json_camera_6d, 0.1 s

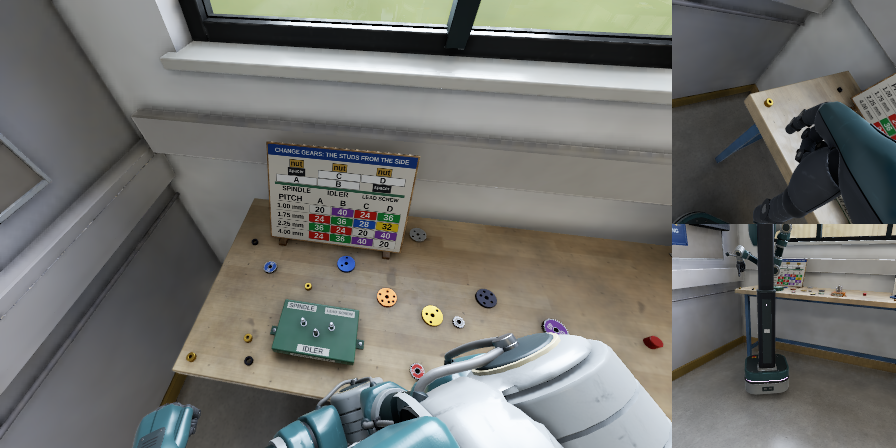R -271 373 463, 0 63 78, -42 -71 57, 63, tips 15 -7 124, 16 99 125, 6 44 75, -10 40 66, -21 39 60. Base. Head -25 51. Camera 1602, 0 -63 -78
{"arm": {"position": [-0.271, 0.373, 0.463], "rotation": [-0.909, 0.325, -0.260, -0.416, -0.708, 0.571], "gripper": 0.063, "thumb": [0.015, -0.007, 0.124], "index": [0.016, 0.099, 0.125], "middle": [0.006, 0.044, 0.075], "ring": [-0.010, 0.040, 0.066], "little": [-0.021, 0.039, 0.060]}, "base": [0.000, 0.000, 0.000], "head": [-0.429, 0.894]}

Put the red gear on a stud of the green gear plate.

{"arm": {"position": [-0.272, 0.346, 0.495], "rotation": [-0.906, 0.331, -0.265, -0.424, -0.705, 0.568], "gripper": 0.047, "thumb": [0.015, 0.004, 0.123], "index": [0.015, 0.085, 0.117], "middle": [0.006, 0.044, 0.075], "ring": [-0.010, 0.041, 0.066], "little": [-0.021, 0.039, 0.059]}, "base": [0.000, 0.000, 0.000], "head": [-0.429, 0.894]}
